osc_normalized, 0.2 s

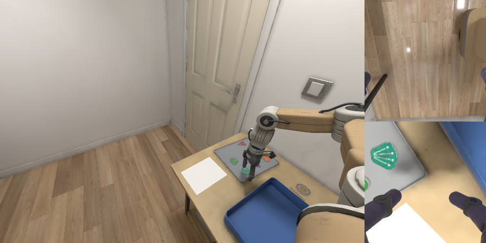R 290 -512 97, -1 1 -100, -78 63 1, 56, tips 0 -36 146, 0 36 147. L 135 615 339, 0 0 -100, 0 -100 0, 126, tips 0 75 146, 0 -74 147. Base. Head -30 35. Camera 93 -44 675, 71 -41 -58, -50 -87 0

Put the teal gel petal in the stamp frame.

[0.095, -0.193, -0.119, 0.005, 0.002, -0.015, 0.11, 0.000, 0.000, 0.000, 0.000, 0.000, 0.000, 0.001, -0.002, 0.001, 0.000, 0.000, 0.000, -1.00, 0.000, 0.000, 0.000, 0.000, 0.000, 0.000, 0.000, 0.000, 0.000, 0.000, 0.000]
